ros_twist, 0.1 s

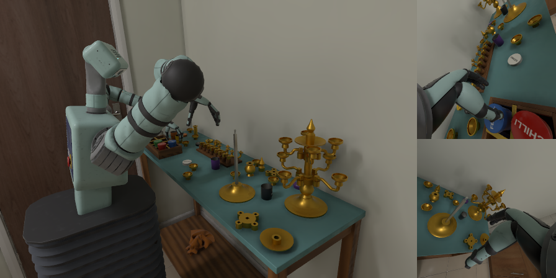R 359 -195 335, 0 -1 -100, 82 -57 1, 81, tips 13 -10 103, 18 89 104, 3 90 105. L 469 364 98, 0 0 -100, -73 68 0, 60, tips 12 -3 105, 18 -75 105, 4 -75 105. Base. Camera -51 -950 580, 46 82 -33, 86 -51 -6

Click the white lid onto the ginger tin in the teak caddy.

right_twist: {linear: {x: 0.001, y: -0.004, z: -0.001}, angular: {x: 0.00, y: 0.00, z: 0.00}}
right_gripper: {position: 0.081}
right_thumb: {thumb_x: 0.000, thumb_y: 0.000, thumb_z: 0.000}
right_index: {index_x: 0.000, index_y: 0.000, index_z: 0.000}
right_middle: {middle_x: 0.000, middle_y: 0.000, middle_z: 0.000}
left_twist: {linear: {x: 0.000, y: -0.205, z: -0.052}, angular: {x: 0.01, y: 0.01, z: 0.16}}
left_gripper: {position: 0.060}
left_thumb: {thumb_x: 0.000, thumb_y: 0.000, thumb_z: 0.000}
left_index: {index_x: 0.000, index_y: 0.000, index_z: 0.000}
left_middle: {middle_x: 0.000, middle_y: 0.000, middle_z: 0.000}
cmd_vel: {linear: {x: 0.000, y: 0.000}, angular: {z: 0.00}}
